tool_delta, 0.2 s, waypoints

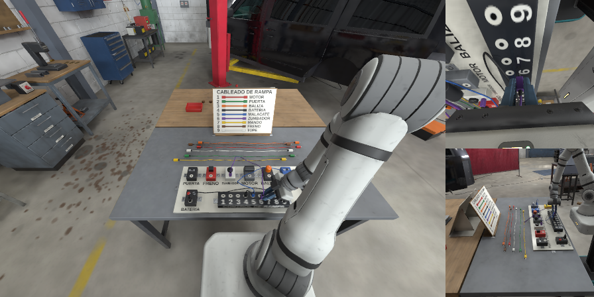R 194 641 318, -55 83 -1, 1 -1 -100, 13. Base. Head 0 46. Camera 1561, 0 72 70, 100 0 0

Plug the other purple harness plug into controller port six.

R501485501500500500487 B500500500
